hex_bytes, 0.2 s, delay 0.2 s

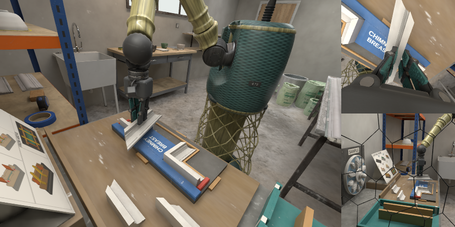R -90 299 489, 0 100 0, -92 0 38, 14. Camera 447, 4 49 87, 100 -8 0

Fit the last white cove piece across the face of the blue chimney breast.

78A6717FB8097FB3E1FFF
